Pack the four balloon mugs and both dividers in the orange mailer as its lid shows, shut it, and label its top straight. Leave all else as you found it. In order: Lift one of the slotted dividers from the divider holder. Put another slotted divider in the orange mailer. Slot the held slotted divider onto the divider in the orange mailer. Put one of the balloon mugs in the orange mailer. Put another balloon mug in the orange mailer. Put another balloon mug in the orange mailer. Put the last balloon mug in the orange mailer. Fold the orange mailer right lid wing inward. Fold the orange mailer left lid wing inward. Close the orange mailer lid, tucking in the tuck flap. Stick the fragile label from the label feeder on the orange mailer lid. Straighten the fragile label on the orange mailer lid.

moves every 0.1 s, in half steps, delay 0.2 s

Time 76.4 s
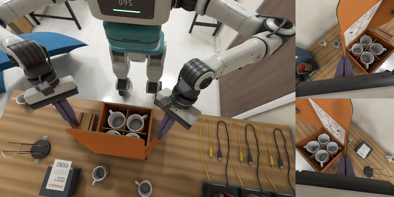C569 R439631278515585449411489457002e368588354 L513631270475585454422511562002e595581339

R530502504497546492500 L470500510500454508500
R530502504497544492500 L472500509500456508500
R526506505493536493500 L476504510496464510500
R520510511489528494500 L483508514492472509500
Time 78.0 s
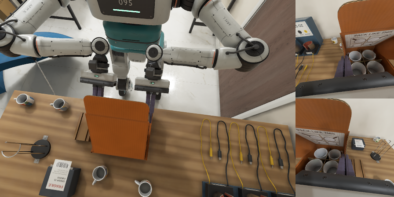C569 R451644291489555417401503515002e385595341 L504644285492555417400497508002e582592329

L500502503
hold
hold
L500500500
hold
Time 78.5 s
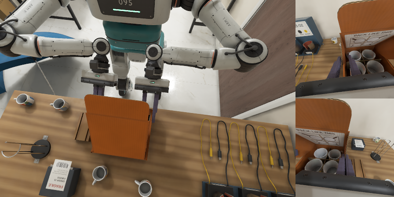C569 R451645291488554416401503515002e386594341 L504645286492555417400497508030e582592329

hold
L501494504
L503488508504500499503
L503478514510500498500
L503464520513502498511
L507454518514510494500
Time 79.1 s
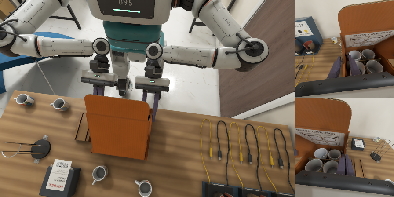C569 R451645291488554416401503515002e386594341 L504643287492556417400497508030e582591329

L514446511513520487508
L520440500508532480500
L524438487503544475508
L529436478498552473500
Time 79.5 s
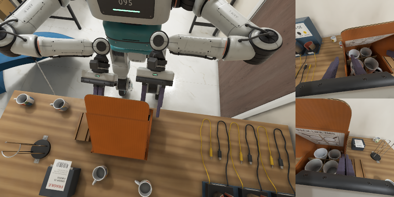C569 R451645291488554416401503515002e386594340 L506634290489564424401502515049e588583333

L532436476498554470503e563474570
L529434476497556469500e542476557
L522436477497556469500e527482541
L511438477495556470500
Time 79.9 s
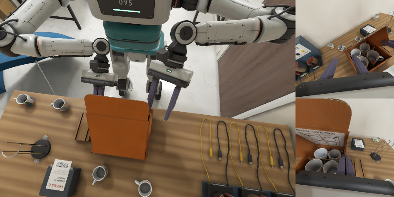C569 R451645291488554416401503516002e386594341 L513618285475569432419523554060e604575350

L496442479495556470500
L481444479497556469500
L470448479497556469500
L464452482495554470500
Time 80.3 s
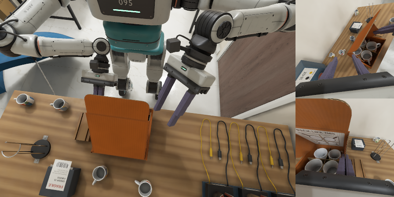C569 R451645291488554416401503516002e386594341 L515605281465573442450538578060e605572352

L460456484495550473500
L453470488497540477500
L446488492498528484500e446474467
L436506497497514492500e452480472
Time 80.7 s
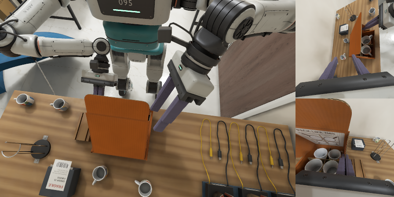C569 R451645291488554416401503515002e386594340 L507594277460580456495546589060e595565343

L429518501497504497500e453488474
L432522504
L442518502
L460514500
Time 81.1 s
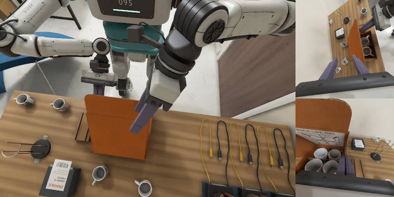C569 R451645291488554416401503515002e386594340 L493595276461583460511547588060e583561336

L477508500
L490504502
hold
hold
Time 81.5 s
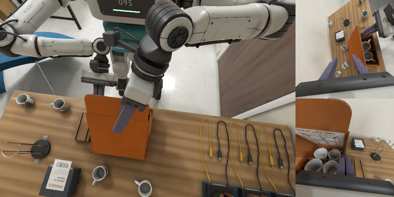C569 R451645291488554416401503515002e386594340 L483598276461583460510547588060e576560332

hold
hold
L501502504
L501504507
L502510513
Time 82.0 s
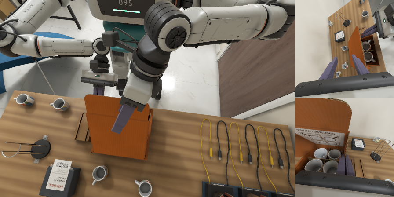C569 R451645291488554416401503515002e386594341 L483598277461583460510547588060e577560332

L502516521
L505520527
L505524530
L502528527
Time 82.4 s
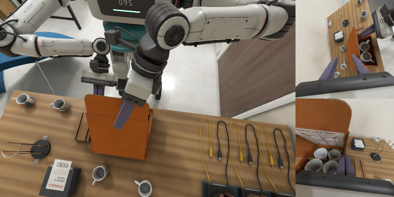C569 R451645291488554416401503515002e386594341 L484601280461583460510547588060e578561333

L502532524
R500500503 L503540520
L502546513
L501548507
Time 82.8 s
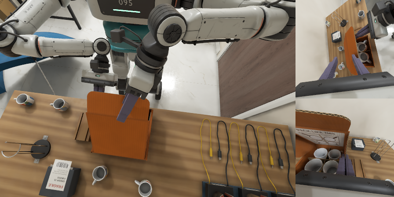C569 R451645292488553416401503515002e386595340 L484606286461583459510548587059e581563334

L500548503e504510499
L501546499
L500544497
L500540497
